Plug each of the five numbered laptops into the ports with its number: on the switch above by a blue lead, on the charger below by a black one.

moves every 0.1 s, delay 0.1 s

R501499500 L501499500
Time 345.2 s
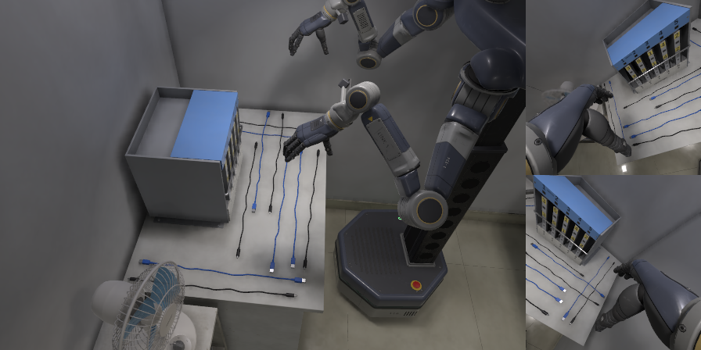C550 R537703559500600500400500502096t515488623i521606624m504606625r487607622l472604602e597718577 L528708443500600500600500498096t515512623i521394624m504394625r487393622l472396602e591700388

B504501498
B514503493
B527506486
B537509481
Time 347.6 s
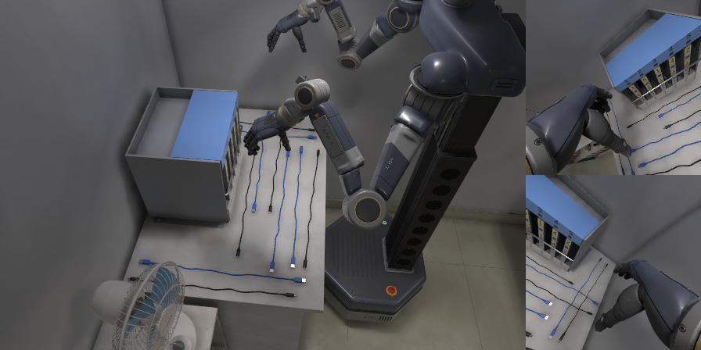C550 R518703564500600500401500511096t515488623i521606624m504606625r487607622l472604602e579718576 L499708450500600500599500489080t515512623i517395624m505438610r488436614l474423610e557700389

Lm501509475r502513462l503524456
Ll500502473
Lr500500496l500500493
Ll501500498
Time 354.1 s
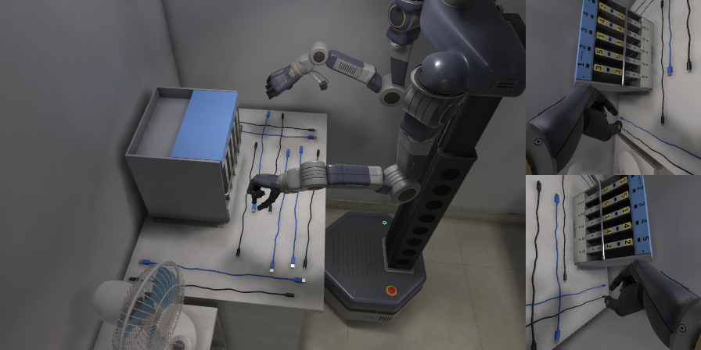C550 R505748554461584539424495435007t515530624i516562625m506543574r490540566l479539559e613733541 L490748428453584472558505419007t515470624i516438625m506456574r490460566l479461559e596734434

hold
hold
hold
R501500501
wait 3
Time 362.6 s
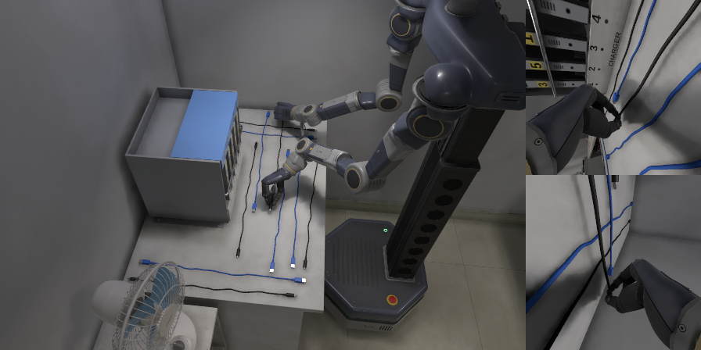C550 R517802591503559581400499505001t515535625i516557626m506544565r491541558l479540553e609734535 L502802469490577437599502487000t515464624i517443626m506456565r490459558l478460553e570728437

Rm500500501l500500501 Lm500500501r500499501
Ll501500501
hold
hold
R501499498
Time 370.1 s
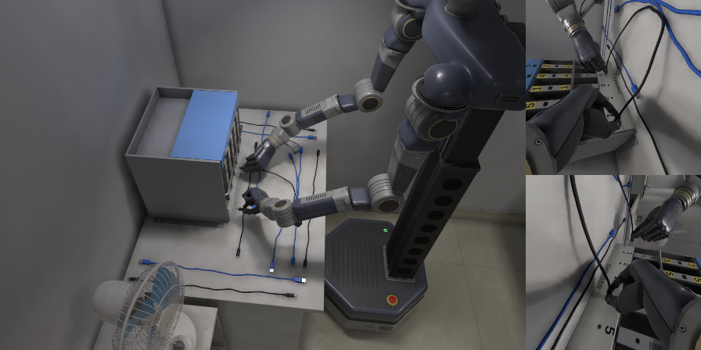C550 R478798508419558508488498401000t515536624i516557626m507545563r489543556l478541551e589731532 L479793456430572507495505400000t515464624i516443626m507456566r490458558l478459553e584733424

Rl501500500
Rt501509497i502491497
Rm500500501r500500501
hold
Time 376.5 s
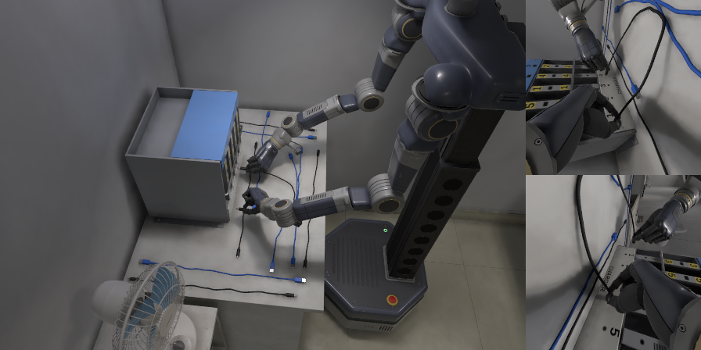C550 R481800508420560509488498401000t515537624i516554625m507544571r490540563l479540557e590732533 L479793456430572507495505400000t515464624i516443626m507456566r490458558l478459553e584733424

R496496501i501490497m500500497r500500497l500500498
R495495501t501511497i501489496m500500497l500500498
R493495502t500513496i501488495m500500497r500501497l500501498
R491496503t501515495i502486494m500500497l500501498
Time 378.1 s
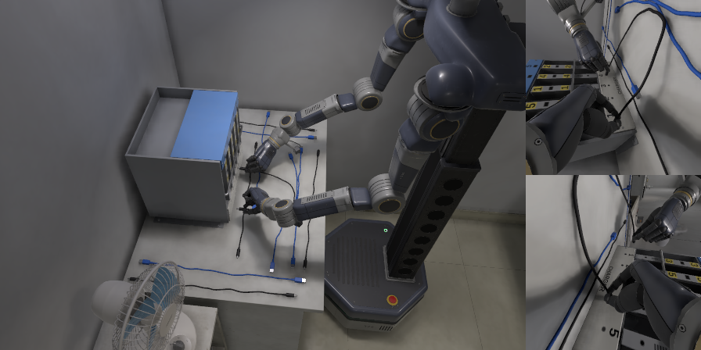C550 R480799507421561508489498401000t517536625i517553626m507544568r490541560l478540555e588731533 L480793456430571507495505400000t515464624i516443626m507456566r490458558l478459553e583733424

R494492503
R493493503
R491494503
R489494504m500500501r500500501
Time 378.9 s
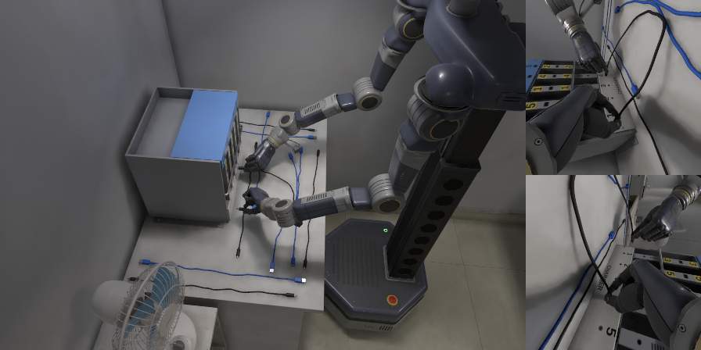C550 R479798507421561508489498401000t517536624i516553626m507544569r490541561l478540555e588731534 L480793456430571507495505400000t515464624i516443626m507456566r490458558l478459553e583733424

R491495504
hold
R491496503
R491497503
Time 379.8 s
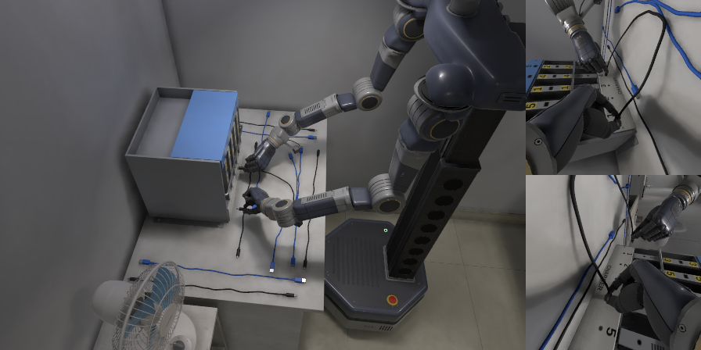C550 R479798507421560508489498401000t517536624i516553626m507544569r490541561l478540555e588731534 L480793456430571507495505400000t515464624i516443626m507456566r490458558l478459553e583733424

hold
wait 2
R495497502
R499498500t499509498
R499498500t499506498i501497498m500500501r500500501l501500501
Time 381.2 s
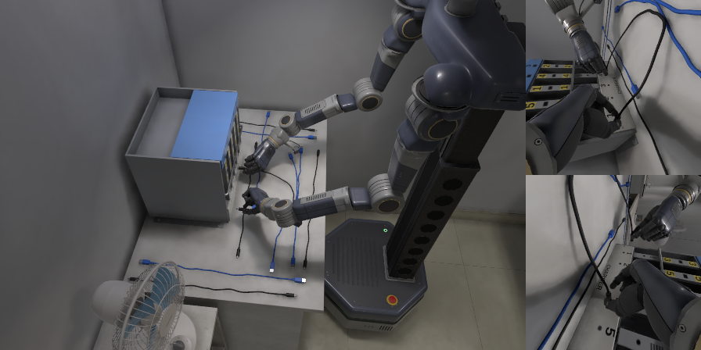C550 R478798507420560509488498401010t515529624i515564625m507544574r490541565l478540558e589731533 L479793456430572507495505400000t515464624i516443626m507456566r490458558l478459553e584733424

R509489499
R518486499
R522484501 L502498503
R510485513500499502500 L506495520500501499500
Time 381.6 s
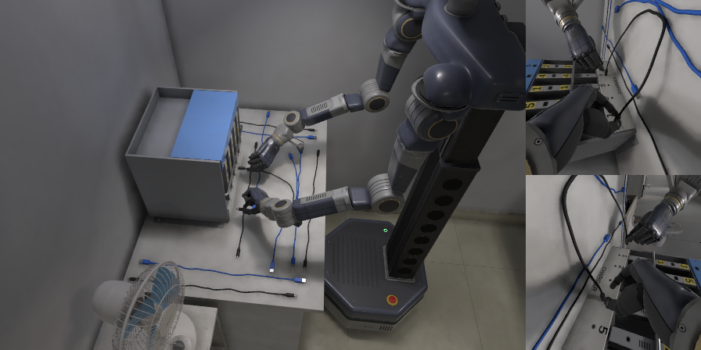C550 R484793507420560509488498401009t515530624i515564625m507544574r490540566l478539559e595733533 L479793456430572507495505400000t515464624i516443626m507456566r490458558l478459553e584733424

R495488528500497503500 L509491538499502497500
R492489539499498500500 L507489546499502497500
R496490543498499497500 L504489547499502498500
R500491544499499496500 L505489546499502498500
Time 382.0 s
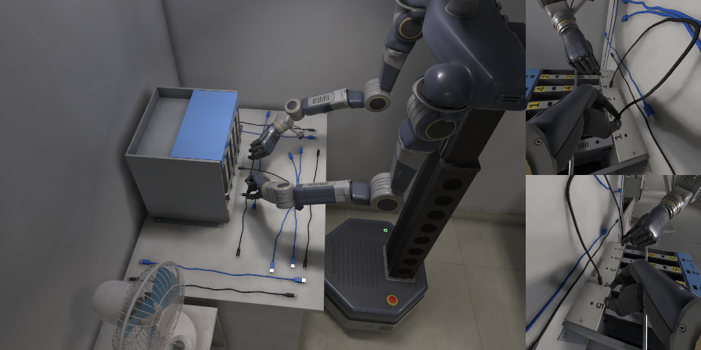C550 R483787522420559505491497400009t515530624i515564625m507544574r490540566l478539559e596733535 L482789475434574508492504400000t515464624i516443626m507456566r490458558l478459553e583733426

R501492543499499495500 L508488545499503498500
R499491542499500495500 L508487545499503498500
R495491539499500496500 L507487545
R491490531499500496500 L503489540500501498500
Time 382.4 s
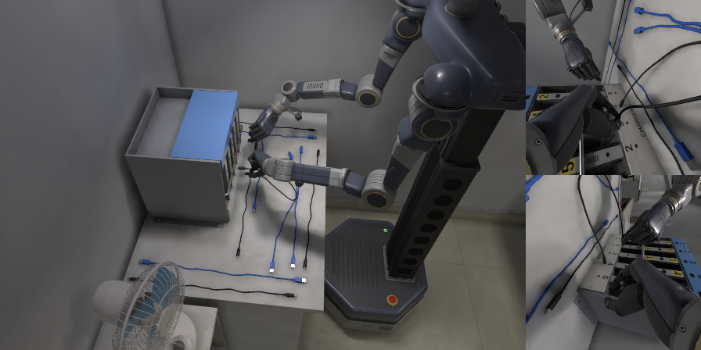C550 R483784539424564504491496400009t515530624i515564625m507544574r490540566l478539559e592732538 L485784493436576509489502401000t515464624i516443626m507456566r490458558l478459553e580732427

R488488523499500495500 L497490533
R488489513499500496500 L493491524500500499500
R490492506500500498500 L493494515
R495495501 L496496506
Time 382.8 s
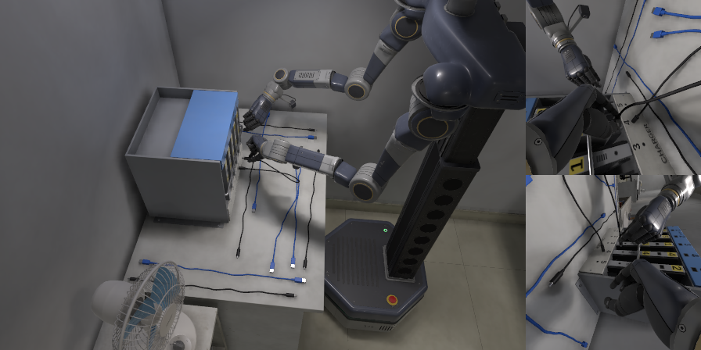C550 R478780548428569502491494401009t515530624i515564625m507544574r490540566l478539559e583728544 L483781507438578509489502401000t515464624i516443626m507456566r490458558l478459553e572730432

L500498501
hold
hold
hold
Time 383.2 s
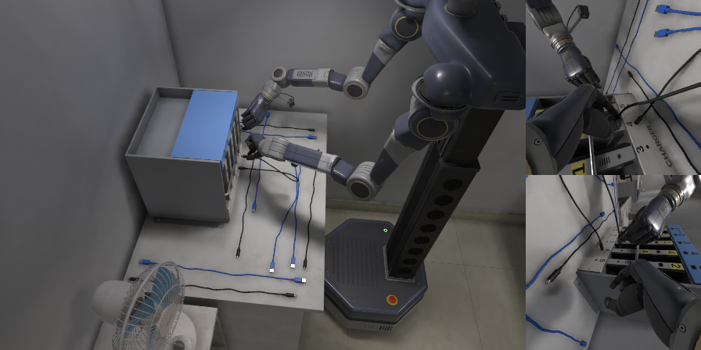C550 R477779548428569503491495401009t515530624i515564625m507544574r490540566l478539559e582727545 L482780508438578509488502401000t515464624i516443626m507456566r490458558l478459553e571729433

hold
R501499500
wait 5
R501499498 L501499498
hold
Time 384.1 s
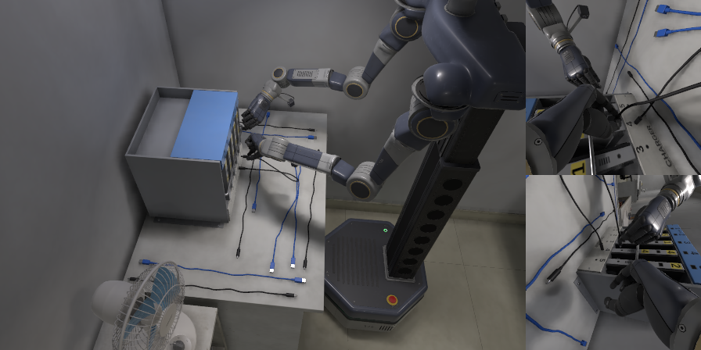C550 R477779548428569503491495401009t515530624i515564625m507544574r490540566l478539559e582727545 L482780508438578509488502401000t515464624i516443626m507456566r490458558l478459553e571729433

hold
hold
L496498500499500499500
L493496500
L495496500
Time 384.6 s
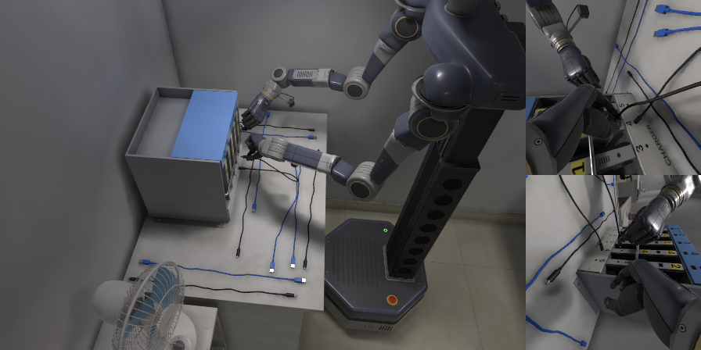C550 R477779548428569503491495401009t515530624i515564625m507544574r490540566l478539559e582728545 L482780507438578508489502401000t515464624i516443626m507456566r490458558l478459553e570729433

hold
R501499499 Lt501492498l501500500
hold
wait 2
L501499500500500499500
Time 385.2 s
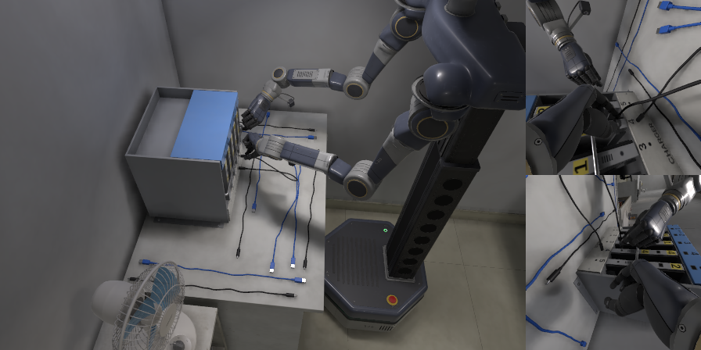C550 R477779548428569503491495401009t515530624i515564625m507544574r490540566l478539559e582728545 L480779508438578508488501401000t515464624i516442626m507456566r490458558l479459553e568728433

L501499501
L500499501
L499499500
L498499500
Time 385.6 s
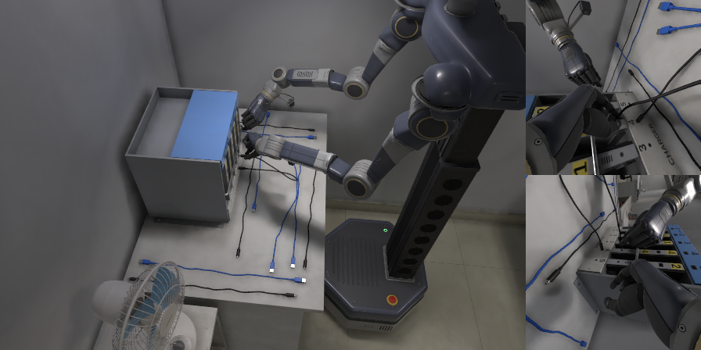C550 R477779548428569503491495401009t515530624i515564625m507544574r490540566l478539559e582728545 L480780508439579508489501401000t515464624i516442626m507456566r490458558l479459553e568728434

L497499500
L497499499501501501500
L498499499501501502500
L497499498500502502500t500492497i501509497
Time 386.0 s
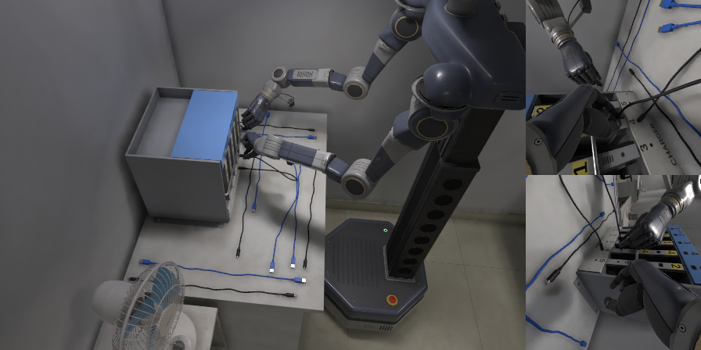C550 R477779548428569503491495401009t515530624i515564625m507544574r490540566l478539559e582728545 L479780508439579509488502401000t515464624i516442626m507456566r490458558l479459553e567727434

L496499498500503502500t500490497i502510497m500500499r500500499l500500499
L496498498501503502500t500489497i502511497m500499498r500499498
L496498498501503502500t499488496i502512496l500499498
L496499499500502501500t499487495i502514495m500499498e493497498
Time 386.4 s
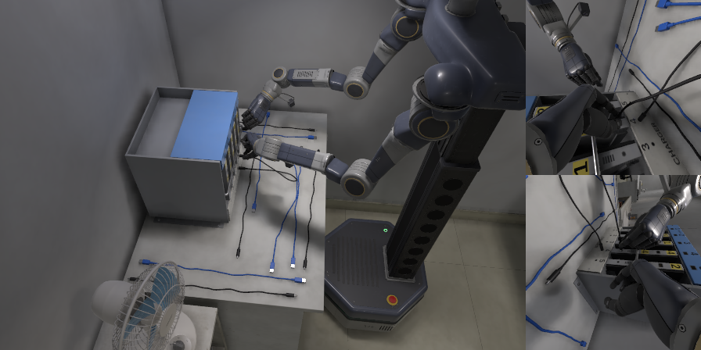C550 R477779548428569503491495401009t515530624i515564625m507544574r490540566l478539559e582727545 L478779508438577512483502401000t517463624i516443626m507455564r490458557l478459552e566727434

hold
L496498499r499500499
hold
Lt498487496
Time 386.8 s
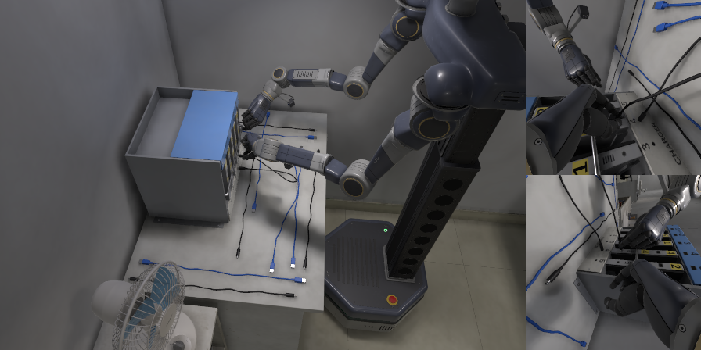C550 R477779548428569503491495401009t515530624i515564625m507544574r490540566l478539559e582727545 L478780508438577513482502402000t517463624i517443626m507455563r490457556l478458551e565727433

hold
hold
L501498500500496499500
L504498501500493498500
L506499500500495498500
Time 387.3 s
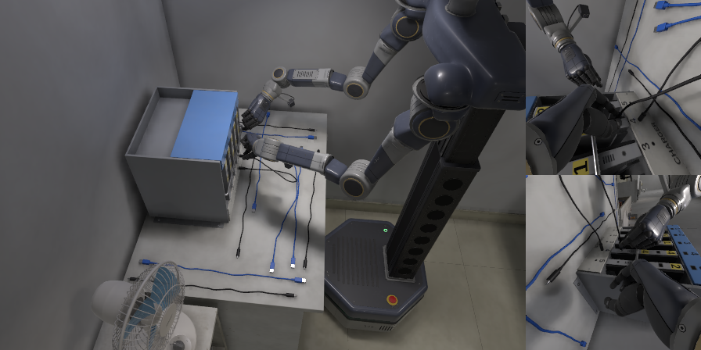C550 R477779548428569503491495401009t515530624i515564625m507544574r490540566l478539559e582727545 L478779508438578511484502401000t516463624i517443626m507455563r489457556l478458551e565727433

L508499499t500490497i501509497
L508499499t500493498i500506498
L506499499t501493498m500501501r500500501l500501501
Lt502493498i501507498m500501502r500500502
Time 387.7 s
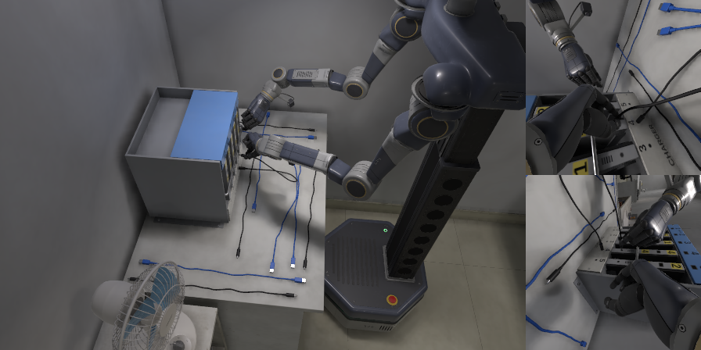C550 R477779548428569503491495401009t515530624i515564625m507544574r490540566l478539559e582728545 L481779508439579509488502401000t514464624i516443626m507455563r489457556l478458551e568728433

L502499499l501501502
hold
hold
hold
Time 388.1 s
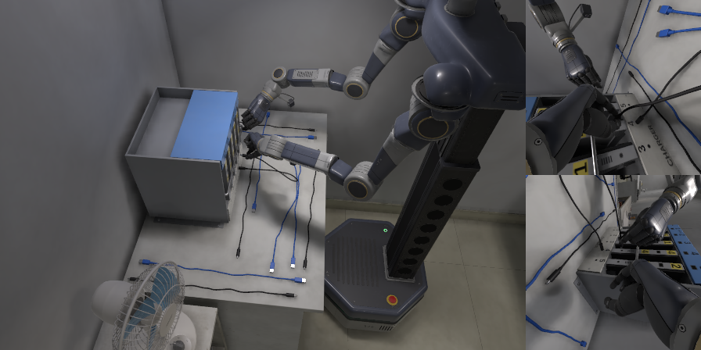C550 R477779548428569503491495401009t515530624i515564625m507544574r490540566l478539559e582728545 L482779508439579509488502401000t514464624i516443626m507456565r490457558l479459553e569728432

L498499498500499499500
L495499498
L495499498
L497499499
L497499500
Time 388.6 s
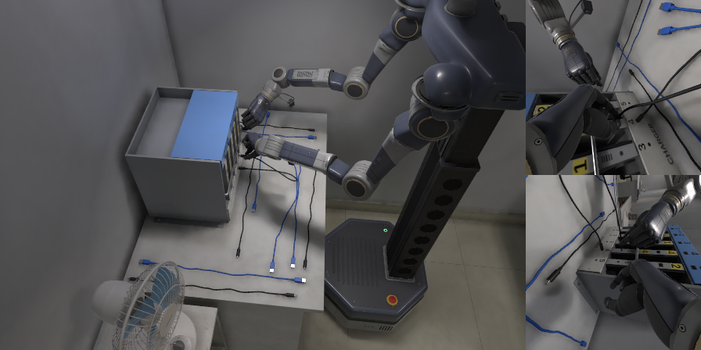C550 R477779548428569503491495401009t515530624i515564625m507544574r490540566l478539559e582728545 L480779507440580508489502401000t514464624i516443626m507456565r490457558l479459553e567728433

L498499500
L498499500500499501500
L498499500500498502500
L497499500500498503500t501492497i501508497m500500501
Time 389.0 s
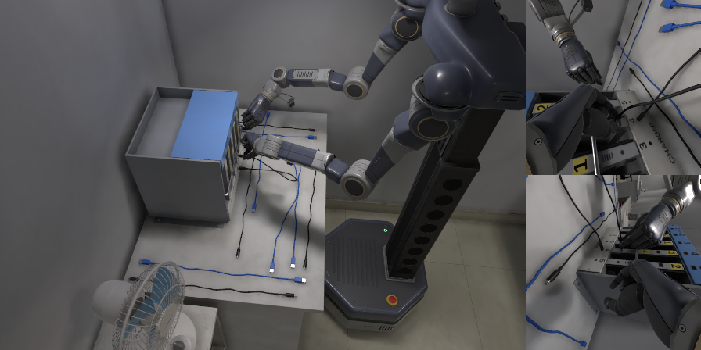C550 R477779548428569503491495401009t515530624i515564625m507544574r490540566l478539559e582728545 L479779508440579508490502401000t515464624i516443626m507456565r490457558l479459553e566727433

L497499500t501490497i501509497m499500500l500500499
L497499500501499502500t500489497i501510497m500500499r500500499l500499499
L496499500t500488496i501511496m500499498r500500498
L497499499500500502500t500487496i502513496l500499499
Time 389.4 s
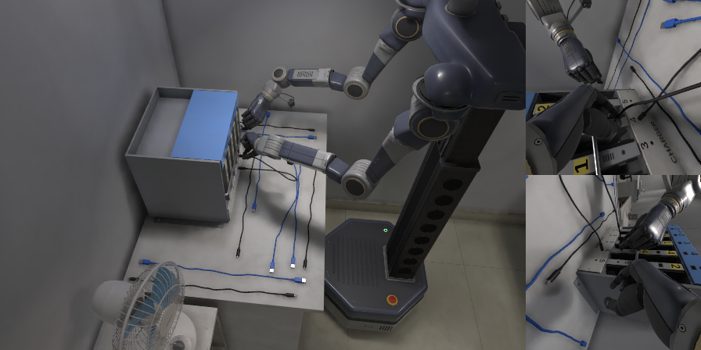C550 R477779548428569503491495401009t515530624i515564625m507544574r490540566l478539559e582728545 L478779508437578507491502400000t516463624i516443626m506456565r490458558l478459552e567728434

L500500500t501494498i502509497r500499499
L502500500500500500500t501493497i502510496m500500499r500499499
L502499499t499500502i500502501m500502511r500503510l501503508
Lr500503510
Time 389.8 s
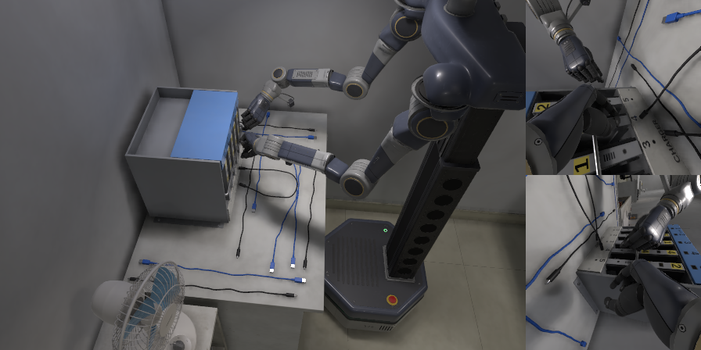C550 R477779548428569503491495401009t515530624i515564625m507544574r490540566l478539559e582728545 L477779508436577507492502400000t516459623i517449625m507455563r490457557l478458551e566727434

L501499499t500498501
Lt500496499i500504499r500500502
Lt501495498i501506498m500500498r500500498l500499499
Lm500500497r500500497l501500498
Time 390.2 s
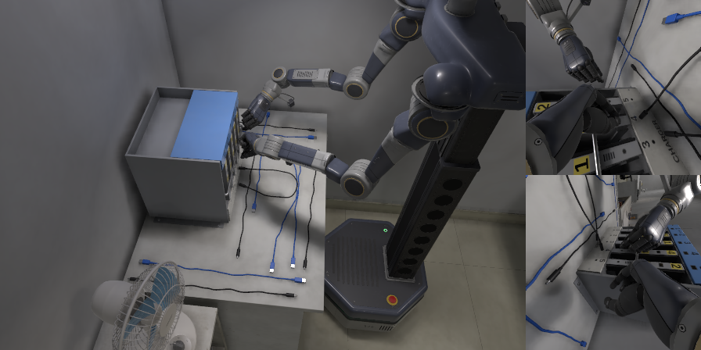C550 R477779548428569503491495401009t515530624i515564625m507544574r490540566l478539559e582728545 L477779508436577507492502400000t515459625i517448626m507457573r490460565l478461559e566727434

Lm500500497r500500497l501500497
Lm500500497r500500497l500500498
Lm500500497r500499498l500499498
hold
Lt500498499i500502500m500499500
Lt500505499i500494500m500500503r500500502l500500502
Lt500511500i499489500m500500505r500501503
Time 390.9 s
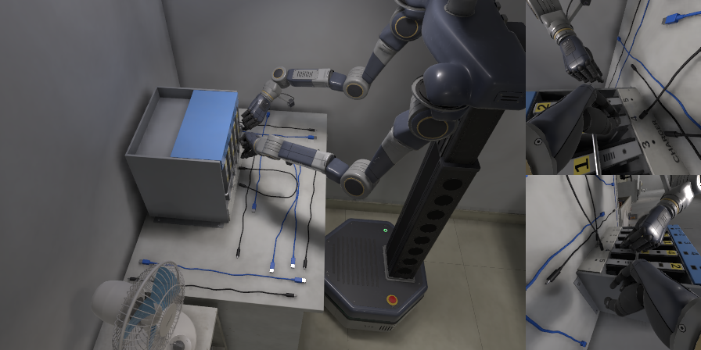C550 R477779548428569503491495401009t515530624i515564625m507544574r490540566l478539559e582728545 L477779508436577507492502400000t515459624i516448626m507457569r490459561l479460555e566727434

Li499488500r500501503
Li499492500r500500502l500500502
Li499497500r500500502
hold
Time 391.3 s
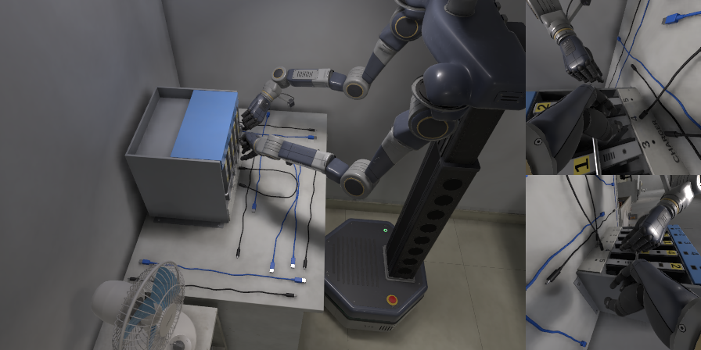C550 R477779548428569503491495401009t515530624i515564625m507544574r490540566l478539559e582728545 L477779508436577507492502400009t515470624i515436626m507456574r490460565l478460559e566727434

Ll501501501
L504500499500501502500
L509502499500502504500
L511503498501502504500
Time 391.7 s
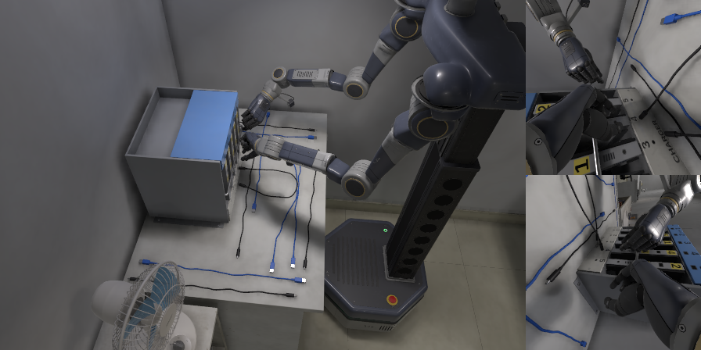C550 R477779548428569503491495401009t515530624i515564625m507544574r490540566l478539559e582728545 L478780508435576507490502400009t515470624i515436626m507456574r490460566l479461560e567728433

L510502498501501505500
L507501499
L503501499500501501500
hold
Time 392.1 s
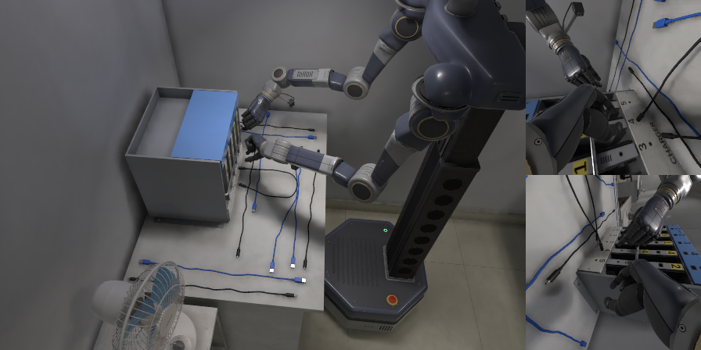C550 R477779548428569503491495401009t515530624i515564625m507544574r490540566l478539559e582728545 L481781508431572509488502401009t515470624i515436626m507456574r490460566l479461560e572730431

hold
hold
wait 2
L501498500
R501498499e500506500 Le500506500
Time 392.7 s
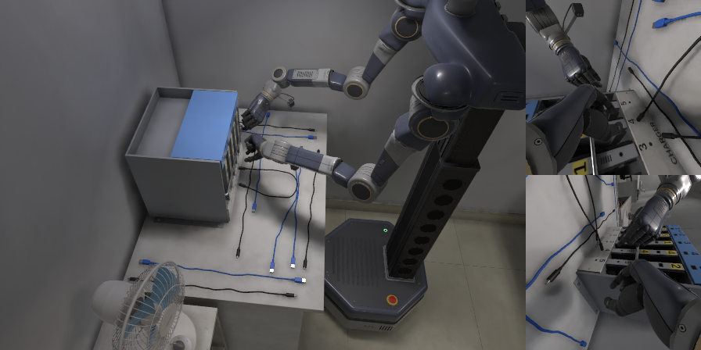C550 R477779548428569503491495401009t515530624i515564625m507544574r490540566l478539559e582728545 L481781508431572509488502401009t515470624i515436626m507456574r490460566l479461560e571729431

Re501511500 Le500511500
Re501514500 Le501514500
Re500515500 Le500515500
Re500517501 Le500517500
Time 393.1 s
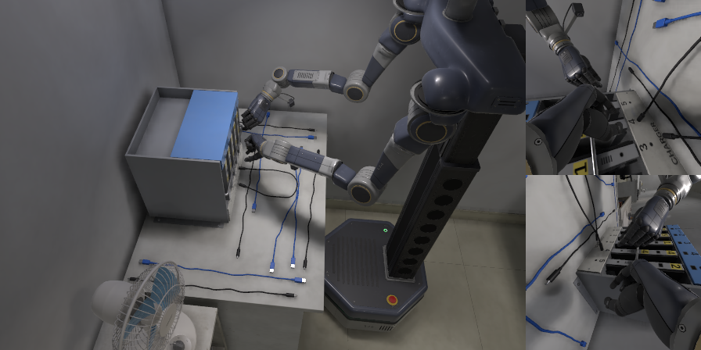C550 R477779548428569503491495401009t515530624i515564625m507544574r490540566l478539559e583732545 L481780508431572510488502401009t515470624i515436626m507456574r490460566l479461560e572734431

Re500518501 Le500518500
Re500519501 Le499519500
Re499519501 Le498519500
Re498519501 Le498519500
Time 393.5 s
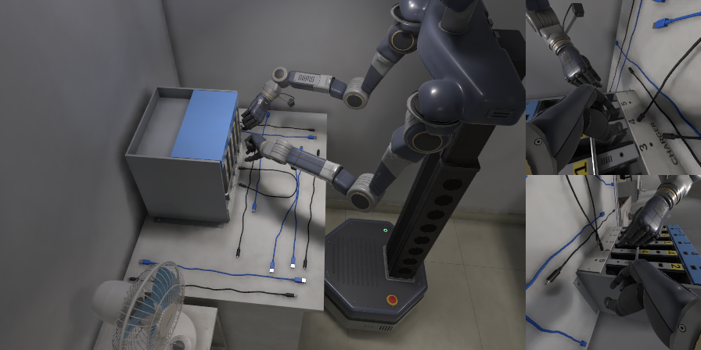C550 R477779548428569503491495401009t515530624i515564625m507544574r490540566l478539559e583740545 L481781508431572510488502401009t515470624i515436626m507456574r490460566l479461560e572742431

Re498519502 Le497519501
Re498518502 Le497518501
R501499500e497516502 Le497516501
Re497513502 Le497514501
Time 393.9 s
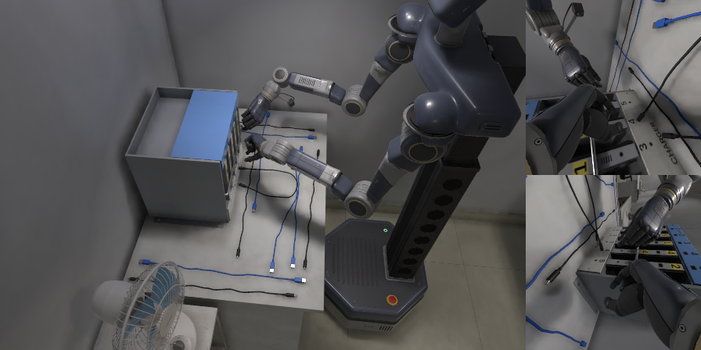C550 R477779548428569503491495401009t515530624i515564625m507544574r490540566l478539559e583751545 L481781508431572510488502401009t515470624i515436626m507456574r490460566l479461560e571752431

Re497511501 L501500499e497511501
R501500499e498508501 Le497508500
Re498505501
hold
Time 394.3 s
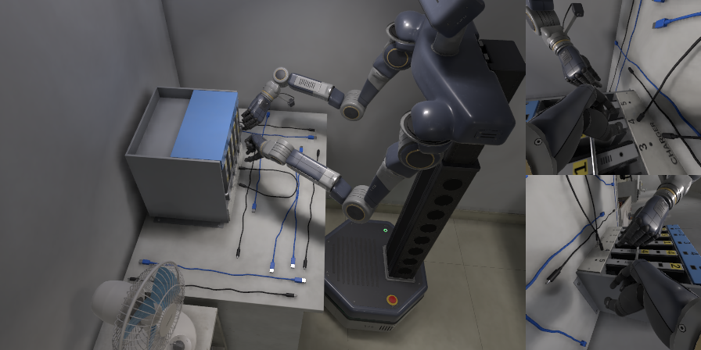C550 R477779548428569503491495401009t515530624i515564625m507544574r490540566l478539559e583755545 L481781508431572509488502401009t515470624i515436626m507456574r490460566l479461560e571756431

hold
hold
hold
L504495499
L509489499
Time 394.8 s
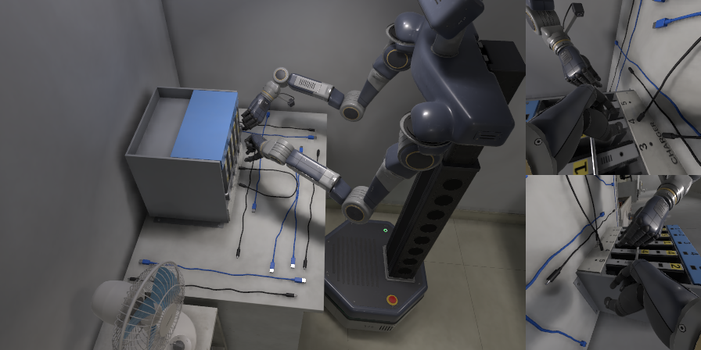C550 R477779548428569503491495401009t515530624i515564625m507544574r490540566l478539559e583755545 L481781508431572509488502401009t515470624i515436626m507456574r490460566l479461560e571756431

L518485498
R503499498 L524484494
R515500489500503499500 L517485477500499500500
R525501478500506497500 L506485459500498500500
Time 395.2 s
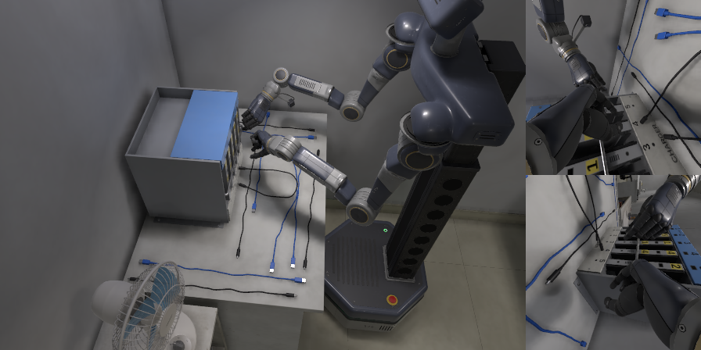C550 R477779548428569503491495401009t515530624i515564625m507544574r490540566l478539559e583755545 L488775506431572510488502401009t515470624i515436626m507456574r490460566l479461560e575758430

R522500470501507496500 L504485452501498499500
R513500465501506496500 L505484452501497499500
R506500462500506497500 L506484453500496499500
R502500461499507497500 L507484453500496499500
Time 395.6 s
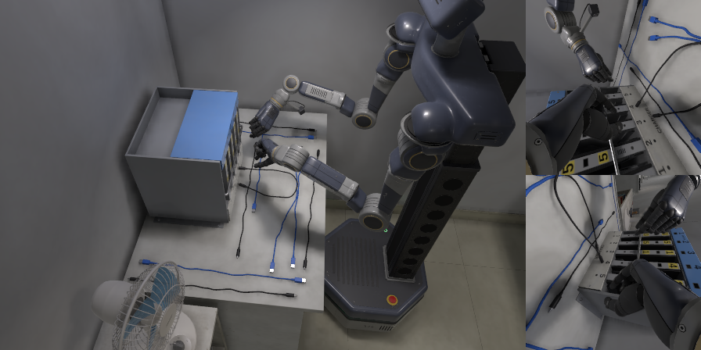C550 R486780534433573511481496402009t515530624i515564625m507544574r490540566l478539559e595759537 L491767485431572507492503400009t515470624i515436626m507456574r490460566l479461560e585760426

R501500459500507496500 L507483454500496500500
R500500459500506497500 L508483454500496500500
R499499459499506497500 L509484453501496500500
R498500460499507497500 L509484453501495500500
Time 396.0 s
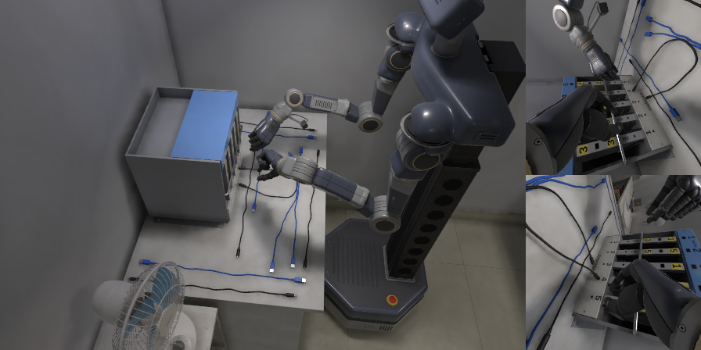C550 R486780518437576516472497404009t515530624i515564625m507544574r490540566l478539559e596760535 L493761467431572504497503400009t515470624i515436626m507456574r490460566l479461560e589760425

R494501462500507497500 L509484454500495500500
R491502464499507497500 L510485455500496500500
R487502470499507497500 L509486459500496500500
R484502476499507497500 L508487465500496500500
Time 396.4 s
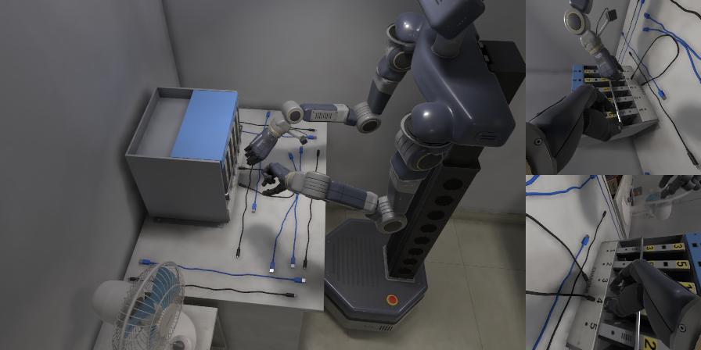C550 R483781501443579522461498408009t515530624i515564625m507544574r490540566l478539559e592759534 L498754446431572501504505400009t515470624i515436626m507456574r490460566l479461560e592761425

R485501483499505498500 L506490474500497500500
R488501490499503498500 L505494482500498500500
R494500495499502499500 L503496491
hold
